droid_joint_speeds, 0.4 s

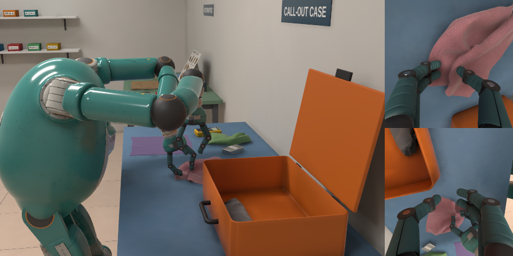R joints 86 55 -59 113 -90 98 85, 420 -131 965, 0 -1 -100, -99 17 0, 29, tips 0 -24 145, 12 23 146, -12 23 146. L joints 100 40 -101 119 -123 70 111, 413 49 826, 35 0 -94, 94 1 35, 29, tips 0 24 145, 12 -23 147, -12 -23 147. Torso joints 465. Base. Camera 238 -1470 1419, 13 95 -27, 99 -14 -1

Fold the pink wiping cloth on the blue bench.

[0.01, -0.03, -0.01, -0.04, -0.01, 0.00, -0.03, 0.77, 0.000, 0.000, 0.000, 0.000, 0.000, 0.000, 0.000, 0.000, 0.000, 0.07, 0.06, 0.07, 0.01, 0.19, 0.00, -0.11, 0.75, 0.000, 0.000, 0.000, 0.000, 0.000, 0.000, 0.000, 0.000, 0.000, 0.000, 0.000, 0.000, 0.000]
